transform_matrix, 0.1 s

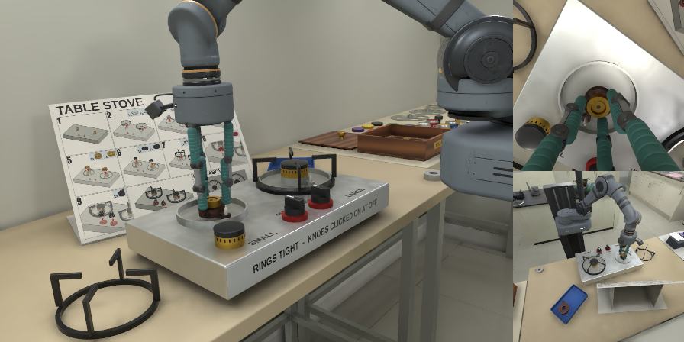R 483 344 105, 0 1 -100, 97 -24 0, 37. Camera -94 811 356, 68 -69 -27, -72 -69 -5
matrix: 0.238 0.971 -0.002 0.483 0.971 -0.238 0.006 0.344 0.005 -0.004 -1.000 0.105; gripper: 0.037

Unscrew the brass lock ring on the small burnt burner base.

matrix: 0.584 0.812 0.000 0.483 0.812 -0.584 0.005 0.344 0.004 -0.003 -1.000 0.105; gripper: 0.000
